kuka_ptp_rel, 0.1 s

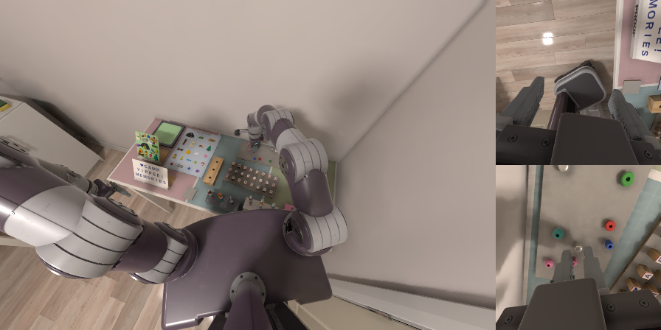R joints -7 60 32 46 -1 41 97, 560 -130 54, 1 -1 -100, -100 0 -1, 18. L joints 52 10 31 109 0 30 -4, 263 445 235, 0 1 -100, 74 -68 0, 94. Torso joints 776. Base. Camera 8 -9 855, 49 -8 -87, -15 -99 0

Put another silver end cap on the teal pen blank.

R: PTP_REL {A1 0.00, A2 1.30, A3 -0.30, A4 -0.72, A5 -0.01, A6 -0.28, A7 0.01}
